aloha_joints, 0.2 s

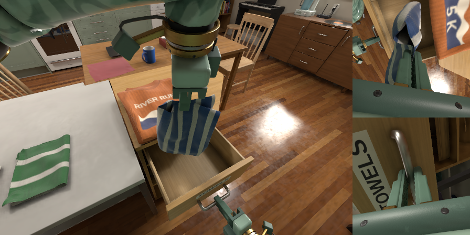R joints 27 55 -90 118 -54 -62 34, 362 -151 635, 84 42 -36, -31 -17 -93, 12. L joints 126 10 -79 101 147 -125 48, 447 -17 1026, 16 1 -99, 99 1 16, 3. Torso joints 185. Base. Head 0 46. Camera 220 0 1217, 70 0 -72, 0 -100 0
[2.197, 0.167, -1.380, 1.758, 2.567, -2.190, 0.843, 0.03, 0.466, 0.964, -1.563, 2.063, -0.946, -1.076, 0.596, 0.11, 0.185, 0.000, 0.000, 0.000, 0.000, 0.800]

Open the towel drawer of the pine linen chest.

[2.199, 0.166, -1.380, 1.759, 2.569, -2.190, 0.844, 0.00, 0.444, 0.979, -1.571, 2.070, -0.962, -1.087, 0.611, 0.06, 0.184, 0.000, 0.000, 0.000, 0.001, 0.800]
